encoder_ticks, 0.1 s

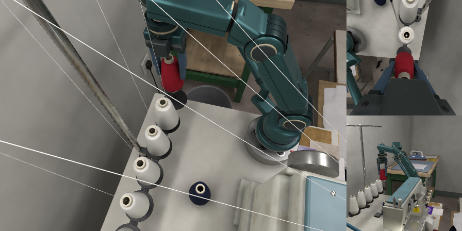R joints 43 25 55 0 100 -88, 195 -238 983, 0 0 -100, 71 -71 0, 52. Camera 321 96 1424, -15 -44 -89, -88 47 -9
2541,2338,2671,2050,3183,1042,52

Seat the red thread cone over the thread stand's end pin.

2541,2308,2853,2049,3031,1042,42
